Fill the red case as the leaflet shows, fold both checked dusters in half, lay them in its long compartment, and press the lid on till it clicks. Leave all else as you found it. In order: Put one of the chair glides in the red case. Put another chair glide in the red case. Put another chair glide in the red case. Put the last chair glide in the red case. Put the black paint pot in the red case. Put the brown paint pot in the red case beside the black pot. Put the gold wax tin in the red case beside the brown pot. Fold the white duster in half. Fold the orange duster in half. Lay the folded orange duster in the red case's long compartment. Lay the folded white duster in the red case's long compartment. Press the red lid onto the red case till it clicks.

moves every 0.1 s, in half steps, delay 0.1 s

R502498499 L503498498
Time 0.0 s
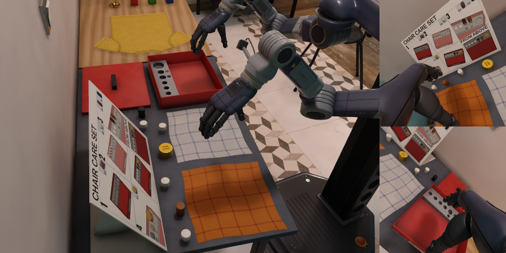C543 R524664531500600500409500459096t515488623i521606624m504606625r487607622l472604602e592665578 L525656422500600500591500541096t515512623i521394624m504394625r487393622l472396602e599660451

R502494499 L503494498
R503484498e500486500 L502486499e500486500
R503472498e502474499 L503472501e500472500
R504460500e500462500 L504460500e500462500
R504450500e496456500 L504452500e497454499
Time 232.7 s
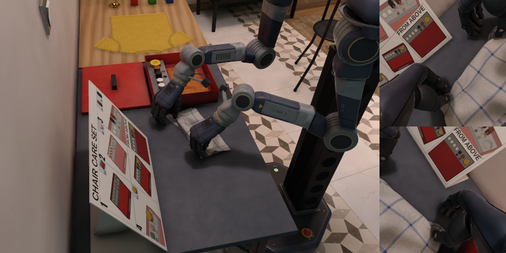C543 R486709483498600498426497433038t515519624i521572625m504572625r487573622l472574610e571674540 L514708449500600500598500520000t515462624i522449626m504451626r487453622l472451610e614674434

hold
R502500498t500504500
Rt500504500
Rt500505500i500497500m500496500r500495500l500497500
R504500501t501505500m500495500r500494500l500496500
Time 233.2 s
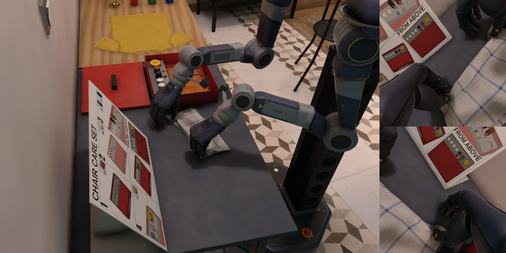C543 R485709483498600498426497433034t514522624i521571625m504572625r487572622l472574610e570674540 L514708449500600500598500520000t515462624i522449626m504451626r487453622l472451610e614674434

R506500501i500496500m500495500r500494500l500495500
R505502503t501504500i500497500m500495500r500494500l500495500
R507502504t501504500i500497500m500495500r500494500l500494500
R507500504i500497500m500495500r500494500l500494500
R507502504500502498500t501504501i500497501m500495500r500494500l500494500
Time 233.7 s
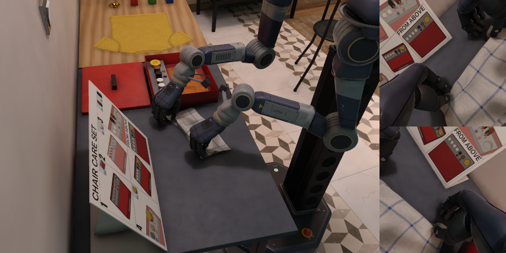C543 R487709483498600498426497433022t514528624i521566625m504563625r487562622l472565610e572674540 L514708449500600500598500520000t515462624i522449626m504451626r487453622l472451610e614674434

R507502504i500497501m500495500r500494500l500494500
R507502504t501503500i500496500m500495500r500494500l500493500
R507502506502500498500t501505500i500493500m500494500r500494500l500493499
R507502506t501505500i500493500m500494500r500494500l500493499
R507500504i500494500m500494500r500494499l500494500
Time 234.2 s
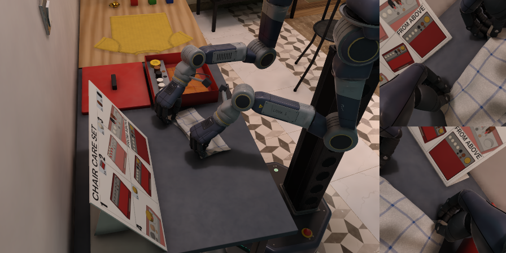C543 R488709484499600499425499434007t514535624i521559626m504555626r487553622l472555609e573674540 L514708449500600500598500521000t515462624i522449626m504451626r487453622l472451610e614674434

R507502504t501504500i500493499m500494499r500494499l500495500
Rt501505500i500493499m500493499l501496500
Rt501505500m500493499
R502502502500500498500t501506500i500495500m500498499
Rt501502499i500494499l500499500
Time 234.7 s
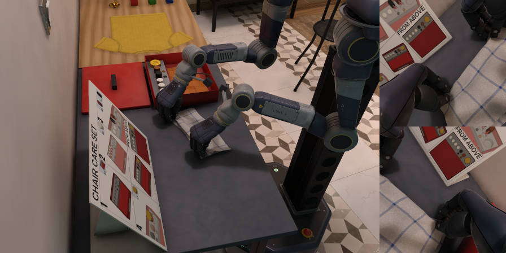C543 R489709485499600499425499433000t514537626i521553626m503551627r487547621l473549609e573674540 L514708448500600500598500521000t515462624i522449626m504451626r487453622l472451610e614674434

Rt501504499i500495499m501497499
Rt501512497i499495498m501493498
Rt502519494i499493497m501492497
Rt502523492i498490496m501491496
hold
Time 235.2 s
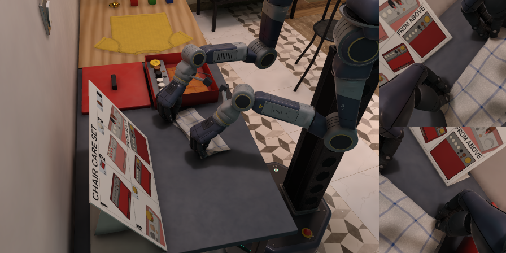C543 R489709485500600499425499433000t514538625i520552626m504552627r487547621l473549609e573674540 L514708448500600500598500521000t515462624i522449626m504451626r487453622l472451610e614674434

hold
R502500500t503522492
R502498498 L500498500500500502500
R502492498 L500494500
R502484500 L502486500
R502474502 L503476503
R505466503 L505468503
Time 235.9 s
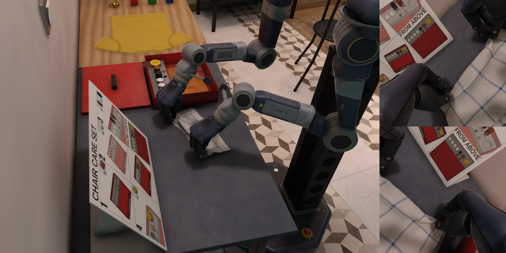C543 R489706485500600499425500433000t514538625i520553626m504551627r487547621l473549609e572674540 L514706449500600500598501521000t515462624i522449626m504451626r487453622l472451610e614674434

R507460506 L509462506
R509458506 L511458506
R507468506 L507468504
L503486503
R502498500
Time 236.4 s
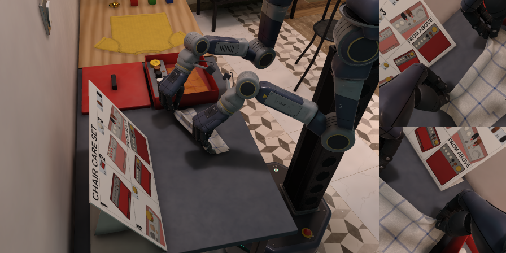C543 R490698486500600499425499434000t514538625i520553626m504551627r487547621l473549609e572674540 L516697450500600500598501520000t515462624i522449626m504451626r487453622l472451610e612674434

hold
hold
R513462507500502502500 L509462504500502500500
R523424515499506504500 L516424510500506502500
R528410520497508503500 L518412512497508503500
R528412520498506502500 L518414512497508503500
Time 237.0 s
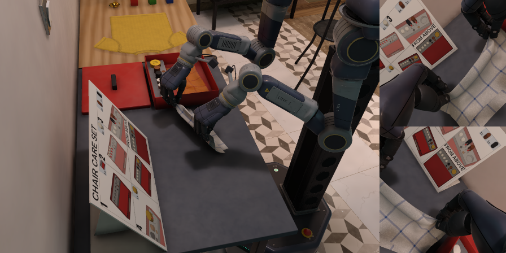C543 R493687488498600499423498436000t514538625i520553626m504551627r487547621l473549609e572674540 L518687451498600499598502518000t515462624i522449626m504451626r487453622l472451610e608674435

R526414522500506502500 L517414516498508502500
R523416527500508502500 L514418521498508502500
R515430544498508502500 L502430539500508502500
R505446564498508502500 L492446558500510502500
R495470579500510502500 L481470570498512502500
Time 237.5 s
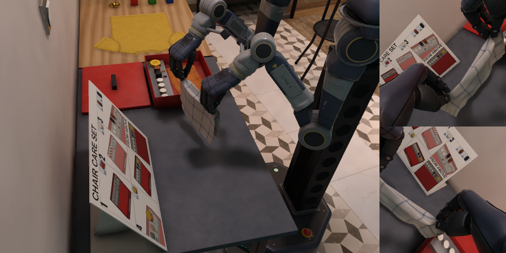C543 R499666497495600497419494442000t514538625i520553626m504551627r487547621l473549609e566673540 L520665458495600498599505510000t515462624i522449626m504451626r487453622l472451610e591674439

R488488585500510500500 L471488576500512500500
R485498587500510498500 L469496579500510500500e456488532
R483498586502508500500 L469498579500510502500
R483500586502508500500 L469500579502510502500
R483500586500508500500 L469500579502508500500
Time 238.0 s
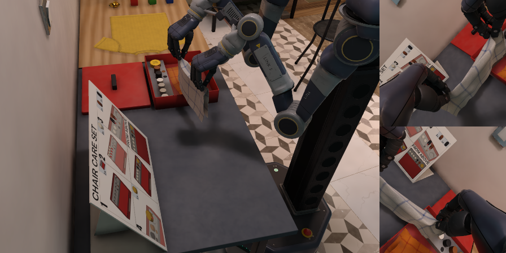C543 R495663521494600497414494449000t514538625i520553626m504551627r487547621l473549609e566673543 L512663480494600497600506499000t515462624i522449626m504451626r487453622l472451610e579670447

R483500586500508502500 L469498579500510500500
R483500586500508502500 L469498579500510502500
R484498585502508500500 L469500579502510502500
R484498583502510500500 L469498579502510502500
R484498583502510500500 L469498577502510502500
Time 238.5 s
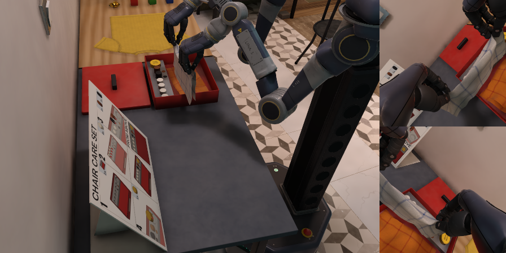C543 R490663545493600498410493456000t514538625i520553626m504551627r487547621l473549609e562672547 L503663503494600498599506490000t515461624i522449626m504451626r487453622l472451610e568664456

R485502581500508500500 L471502576502510502500
R488524567500506500500 L476524562502508502500
R492546547502504502500 L482548545
R497556524 L493556523502502500500
R501552506502502500500 L501552504
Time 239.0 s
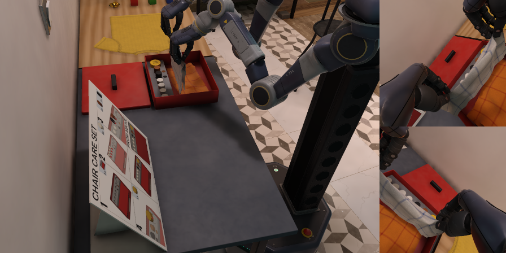C543 R486671564493600498408493461000t514538625i520552626m504551627r487547621l473549609e563672548 L496670520493600498599506484000t515461624i522449626m504451626r487453622l472451610e565660461

R503530497 L503534497
R503508497
hold
hold
R502498498
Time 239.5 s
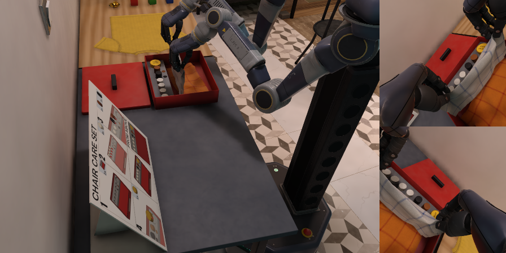C543 R486677564493600499408493462000t514538625i520552626m504551627r487547621l473549609e566673547 L496676520493600499598506484000t515461624i522449626m504451626r487453622l472451610e567662460

hold
R503498495 L503498497
L503498495
R503496497
hold
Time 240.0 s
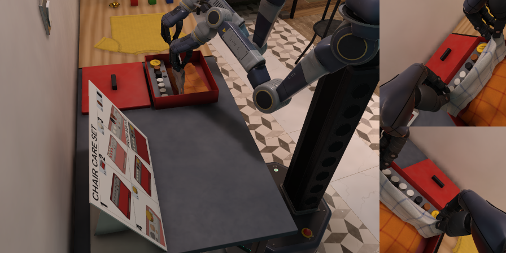C543 R486677563493600499408493462000t514538625i520552626m504551627r487547621l473549609e566673547 L496676520493600499598507484000t515461624i522449626m504451626r487453622l472451610e567662459

hold
hold
hold
R489506502497500503500 L489506502499500504500
R479516504497500505500 L478514506499500506500
R485524505499500504500 L482524506499500506500
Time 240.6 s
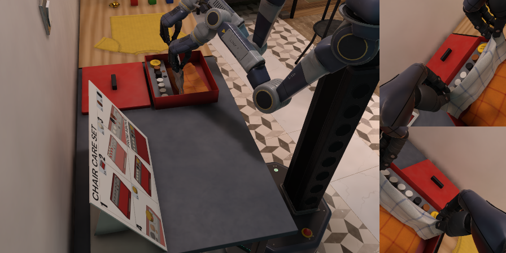C543 R484678564491600497408491462000t514538625i520553626m504551627r487547621l473549609e565673547 L493678521491600498598508484000t515461624i522449626m504451626r487453622l472451610e567662460

R501528504 L494530507
R529528506 L523530507500502500500
R556528508502500498500 L547526508503500497500
R568530508503500495500 L560530509503500495500
R567536510502500492500 L559536511502500492500
